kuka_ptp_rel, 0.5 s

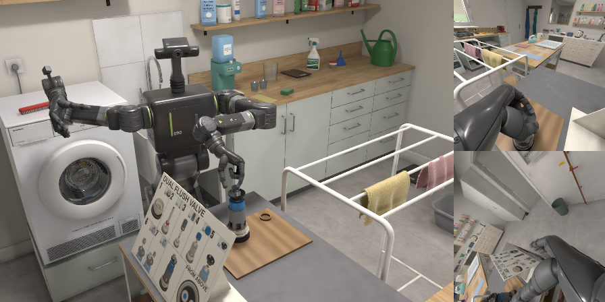R joints 94 133 -48 124 123 -60 94, 251 -448 415, 72 66 -22, 56 -74 -37, 96, tips 15 -12 123, 21 106 124, 4 106 125, -13 107 122, -28 104 102. L joints 98 6 -85 83 43 -98 143, 605 -29 222, 55 -32 -77, -51 -86 0, 14, tips 15 -26 124, 15 -68 126, 7 -43 74, -10 -41 65, -21 -39 59. Torso joints 296. Base. Camera 1668 -505 902, -83 36 -43, 41 91 -3

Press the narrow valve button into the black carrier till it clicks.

R: PTP_REL {A1 -0.05, A2 -0.05, A3 0.03, A4 -0.04, A5 -0.02, A6 0.01, A7 0.03}
L: PTP_REL {A1 -0.85, A2 -0.07, A3 -0.97, A4 0.42, A5 -0.53, A6 0.47, A7 1.15}
